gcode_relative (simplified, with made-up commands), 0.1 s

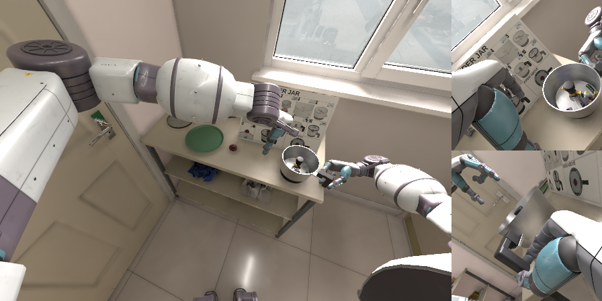R 447 -467 863, -65 74 -17, 76 65 -2, 4, tips 23 41 153, 24 76 154, 9 56 79. L 552 -226 1039, 0 0 -100, -70 71 0, 67, tips 21 2 154, 21 -118 154, 9 -54 93. Base. Camera 130 -7 1523, 63 -5 -78, -7 -100 0

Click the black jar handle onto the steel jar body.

T1 G91 G1 X0.0 Y0.0 Z0.0 A0.0 B0.0 C0.0 S4.8
T1 M100 (index) 0.0 1.1 0.0
T2 G91 G1 X14.9 Y16.9 Z-4.9 A0.1 B0.0 C0.9 S66.7
